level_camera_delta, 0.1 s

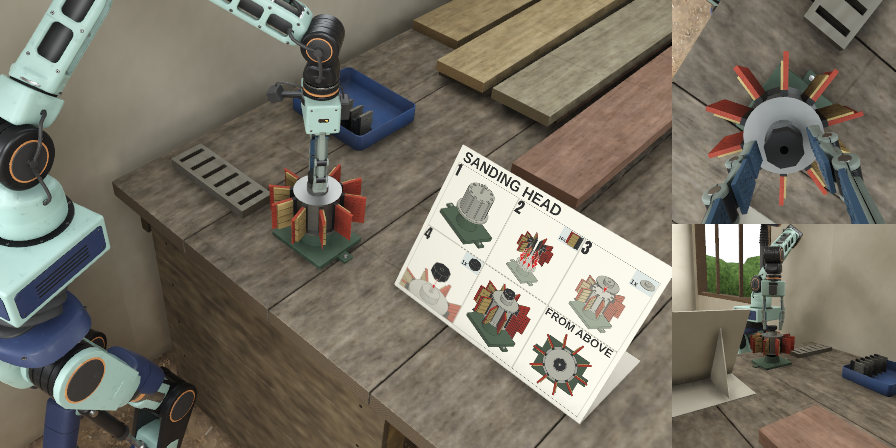R -7 931 1156, -2 100 1, -13 -1 99, 52. Base. Camera 1105, 2 68 74, 100 -3 0

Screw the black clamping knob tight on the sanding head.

R500500500501459500500
